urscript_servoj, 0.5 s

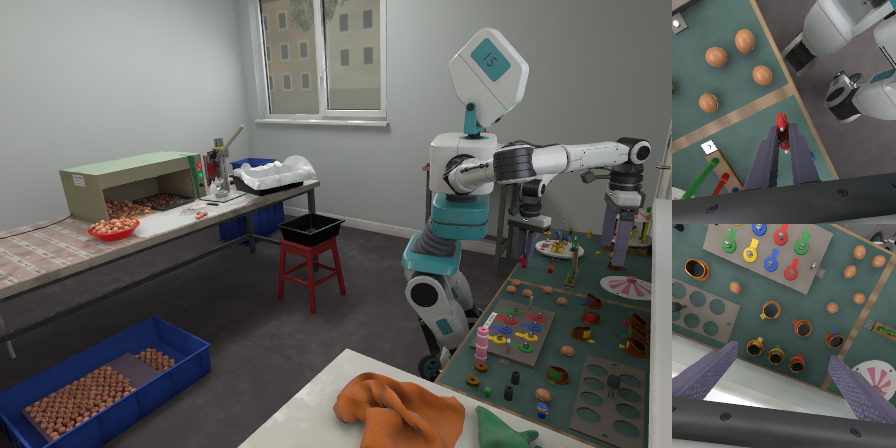R joints 130 63 -123 100 -72 91 -145, 440 -363 1002, 0 0 -100, 4 100 0, 128. L joints 88 0 -102 111 -96 80 -12, 269 -61 828, 0 0 -100, -83 56 0, 15. Torso joints 332. Base. Camera 114 -1532 1448, -33 89 -33, 94 33 -4
servoj([2.2723, 1.0918, -2.1395, 1.7500, -1.2614, 1.5892, -2.5351]) # right
rq_move(0) # right
servoj([1.5356, -0.0067, -1.7715, 1.9344, -1.6792, 1.3988, -0.2143]) # left
rq_move(226) # left
set_torso([0.332])
set_base([0.000, 0.000, 0.0000])

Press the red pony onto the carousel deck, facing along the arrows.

servoj([1.6410, 0.3274, -1.6666, 2.1284, -1.5551, 1.4787, -0.2647]) # left
rq_move(255) # left
set_base([0.000, 0.000, -0.0001])
